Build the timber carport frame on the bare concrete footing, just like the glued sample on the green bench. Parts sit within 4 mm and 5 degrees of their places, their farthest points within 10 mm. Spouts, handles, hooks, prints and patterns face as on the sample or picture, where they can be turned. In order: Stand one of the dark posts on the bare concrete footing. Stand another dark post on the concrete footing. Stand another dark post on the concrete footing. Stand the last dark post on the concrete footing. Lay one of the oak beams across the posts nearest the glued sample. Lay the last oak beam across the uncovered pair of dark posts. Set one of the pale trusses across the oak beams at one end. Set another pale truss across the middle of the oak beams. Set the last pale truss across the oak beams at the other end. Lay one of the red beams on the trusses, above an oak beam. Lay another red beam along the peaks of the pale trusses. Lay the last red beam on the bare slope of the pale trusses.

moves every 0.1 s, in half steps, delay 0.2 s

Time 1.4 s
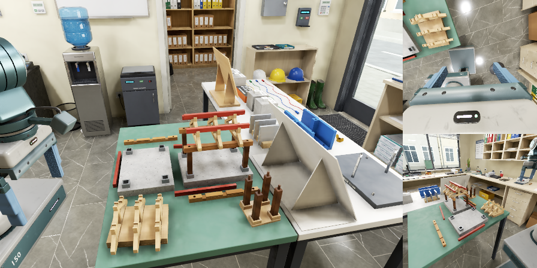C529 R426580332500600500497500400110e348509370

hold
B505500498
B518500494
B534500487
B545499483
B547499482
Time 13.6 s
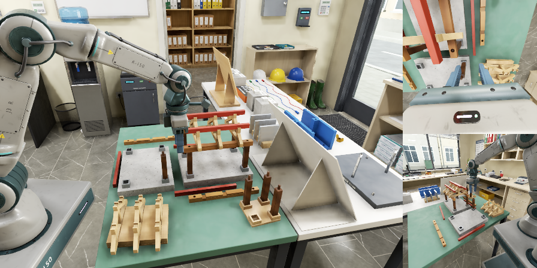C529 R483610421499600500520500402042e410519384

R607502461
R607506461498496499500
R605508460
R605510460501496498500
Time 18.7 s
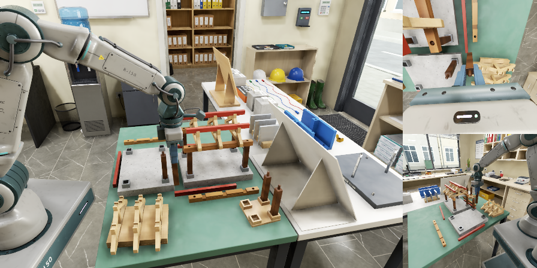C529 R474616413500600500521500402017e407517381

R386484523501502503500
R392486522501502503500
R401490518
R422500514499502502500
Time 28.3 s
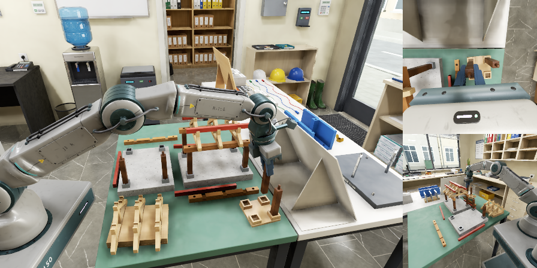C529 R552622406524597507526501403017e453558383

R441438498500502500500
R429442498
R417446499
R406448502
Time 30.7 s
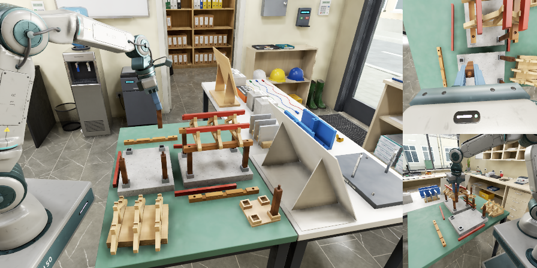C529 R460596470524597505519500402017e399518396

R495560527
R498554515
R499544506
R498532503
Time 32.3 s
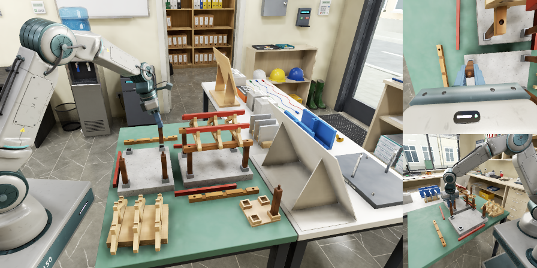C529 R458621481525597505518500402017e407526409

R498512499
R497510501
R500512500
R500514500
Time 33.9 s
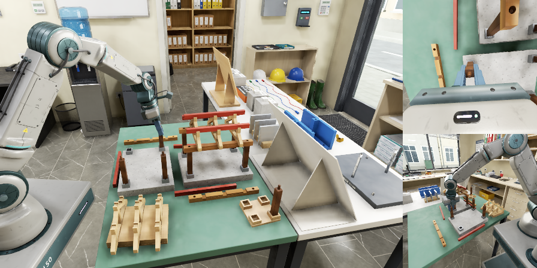C529 R458629481525597505517500401017e408528412

hold
hold
hold
hold
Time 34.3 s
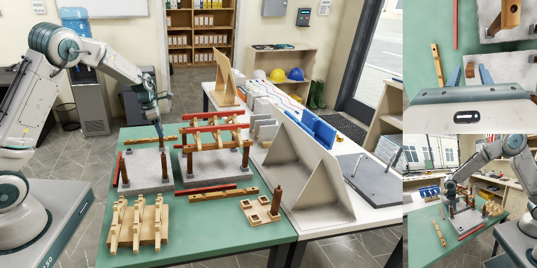C529 R458630481525597505517500401042e409528412

hold
hold
hold
R501482498
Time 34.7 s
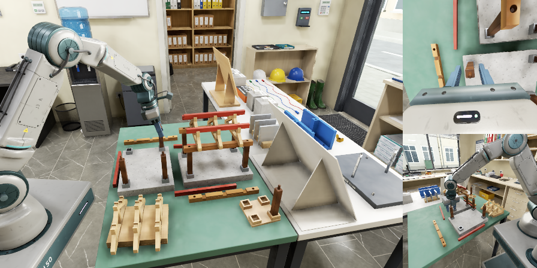C529 R458630481525597505517500401042e409528412

R500462496
R500442488
R502432478
R508434458
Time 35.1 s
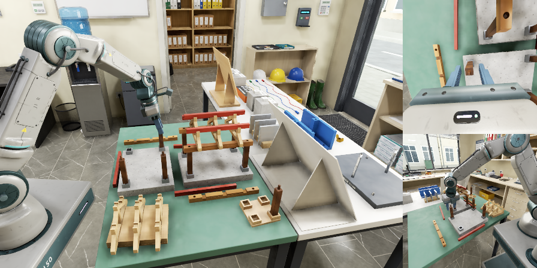C529 R458625480525597505517500401042e408527410

R511444439
R515458420500498500500
R520472407
R527488395
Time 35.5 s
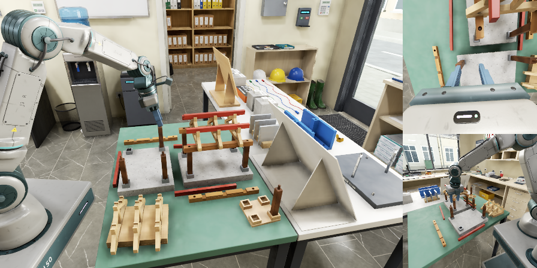C529 R460611470525597505517501402042e403520401

R533498389499498502500
R540504389
R548506391500498500500
R553508394
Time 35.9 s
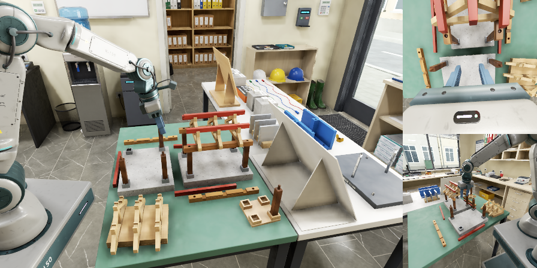C529 R466609447524597505519501402042e397515389

R561506397
R570508402500498500500
R576508408
R583508414498498499500
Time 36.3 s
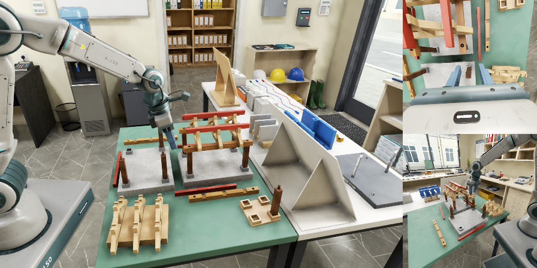C529 R478611424524597506520501402042e397514381

R590508423
R596508432
R602508437500498500500
R606508447
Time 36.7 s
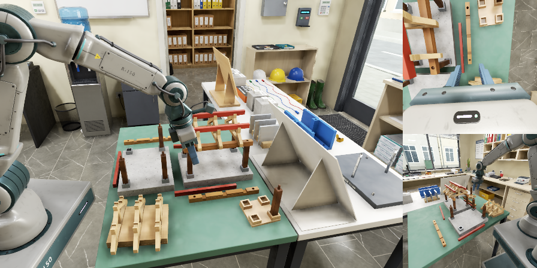C529 R496612407524597506522501402042e406517377

R609508453
R613508462498498499500e587558482
R616508469
R616508476
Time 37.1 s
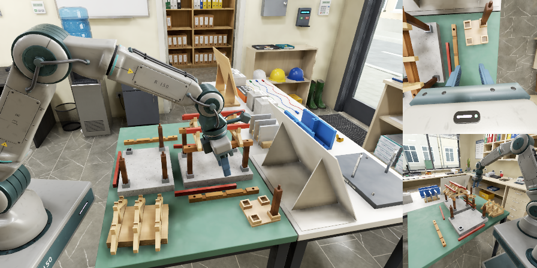C529 R520614395524597506523501403042e423525374

R614506484501498498500
R608506490
R596506494
R571510498499498497500
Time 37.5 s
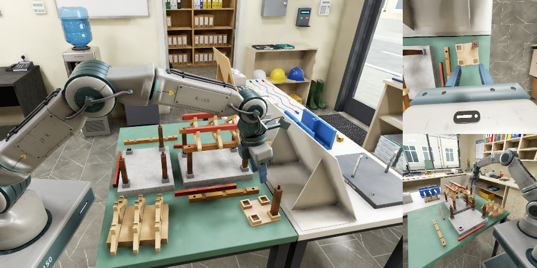C529 R545615390523597507524501403042e443543372

R544514500
R522514499
R507514500
R502508501
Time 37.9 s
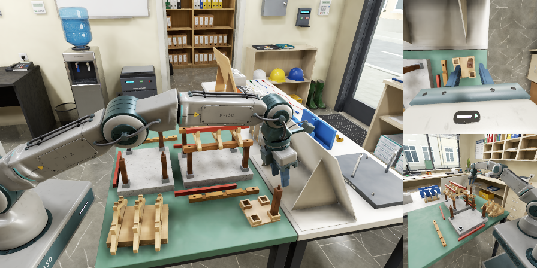C529 R558618389524597507525501403042e456563375

R500502500
hold
hold
R500508500
R500520500
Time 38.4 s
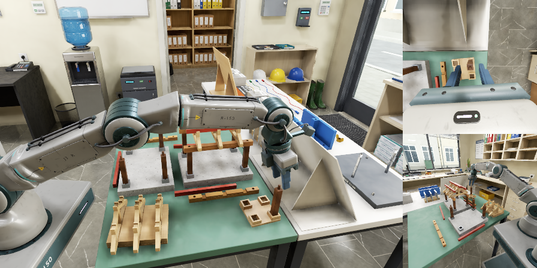C529 R558620389524597507525500403042e457565375

R500534500
R500542500
R500544500
R500540500
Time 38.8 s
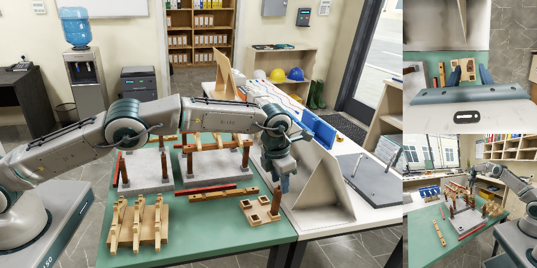C529 R558626390524597507525501403042e457565374

R500530500
R498522499
R498514499
hold
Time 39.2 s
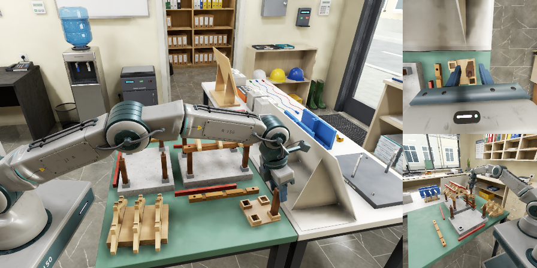C529 R558633390524597507525501403042e458566374

R500502500
R500500500500500500460
R500500500500500500460
R500500500500500500460
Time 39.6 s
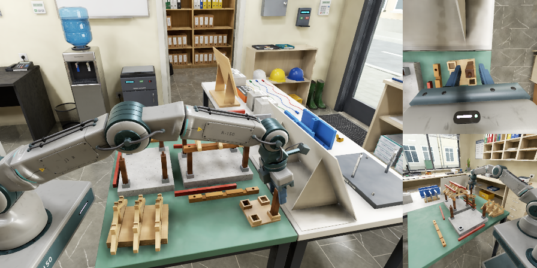C529 R558635390524597507525500403042e458566374

R500500500500500500483
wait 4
R500486500
R498472499
R491462499
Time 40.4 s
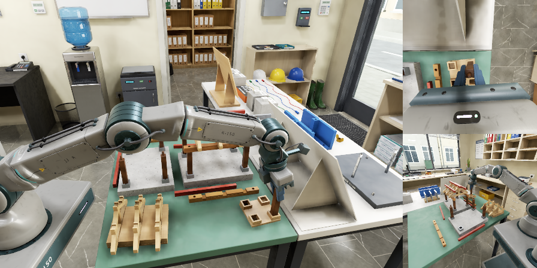C529 R558635390524597507525501403017e458567374

R479460499
R451462497
R417470495
R393476497500502500500
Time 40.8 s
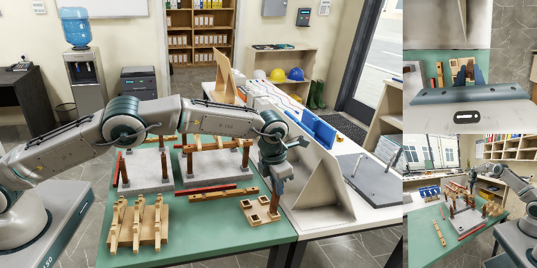C529 R556628390524597507525500403017e456562374

R383484501
R380490506501502503500
R378490509
R379488517
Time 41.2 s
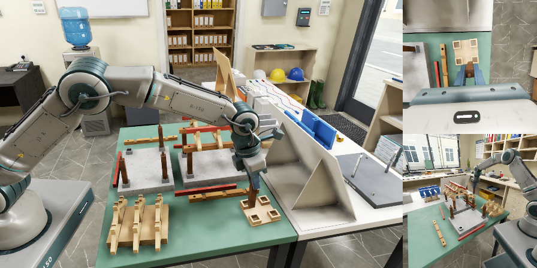C529 R536623389525597506524500403017e439538371

R382488523499502502500
R382490530
R384490536501502503500
R388488540
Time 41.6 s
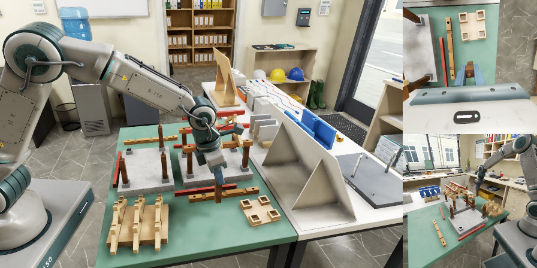C529 R510620393525597506523500403017e419523372

R391486547
R393488555499502502500
R396488562
R400488566
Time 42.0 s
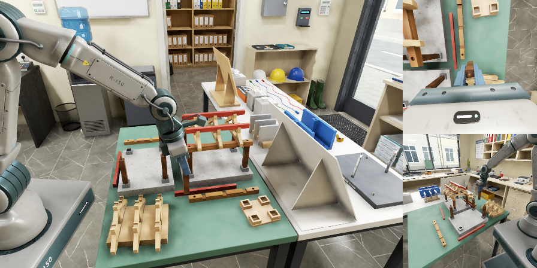C529 R485618401525597506522501402017e400514374

R404488571502502501500
R410488577
R413488584
R419488589
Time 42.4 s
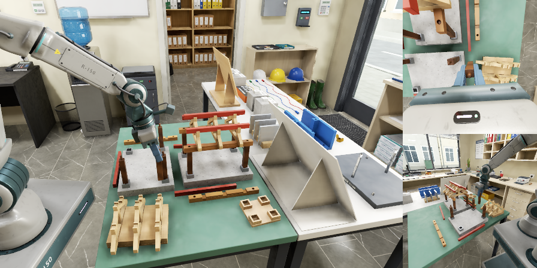C529 R463615416525597505520500402017e385511376

R424488592499502502500
R430488595
R432490599502502501500
R437490602
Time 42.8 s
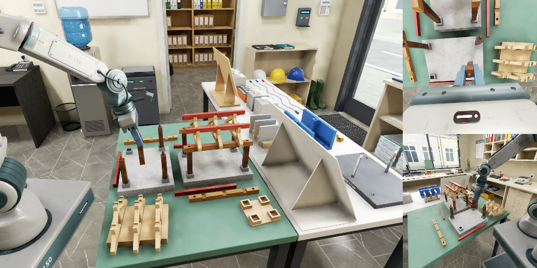C529 R445613434525597505519500402017e379510378

R442492603
R450498600
R456506595500502500500
R468516574
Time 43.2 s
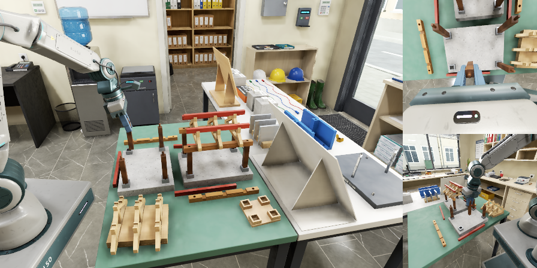C529 R432610456525597505518500402017e384511384

R478522552
R487524530502500501500
R495526513
R498522503
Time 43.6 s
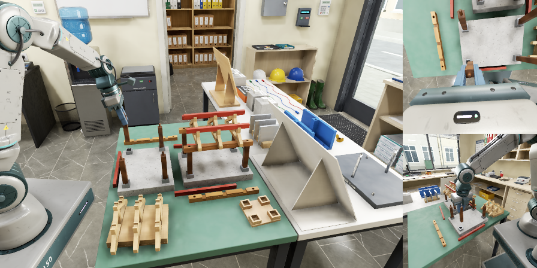C529 R424613473525597504517500401017e392515395

R500516500
R501512498
R501508498
hold
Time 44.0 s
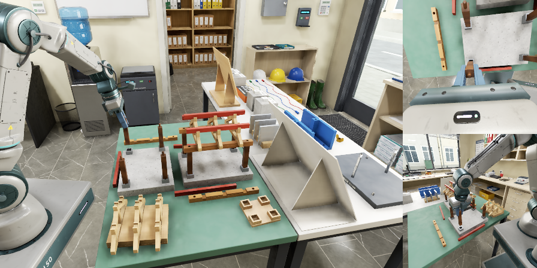C529 R424618475524597505517500402017e394517398

R498500499
hold
hold
R501510498
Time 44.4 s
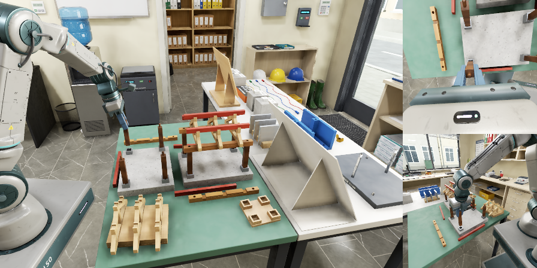C529 R424619475524597505517501402017e394517399

R501520498
R500524500
R500524500
R499520497
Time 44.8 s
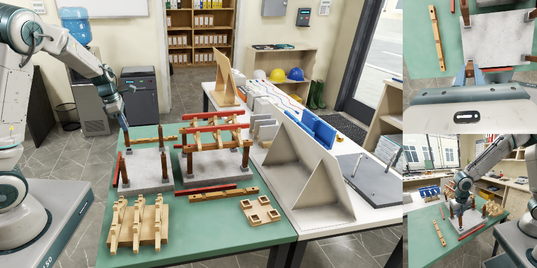C529 R424621474524597505517501401017e395517399

R500512500
R500508500
R500512500
R498516499
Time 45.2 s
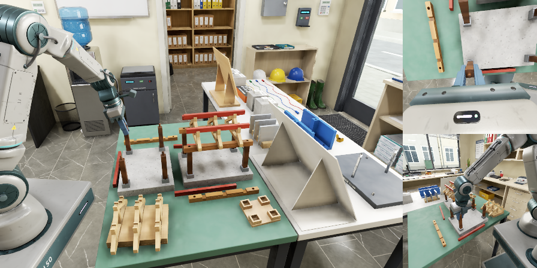C529 R424625474525597505517500402017e396518401

R498516499
R500514500
R500510500
R500506500
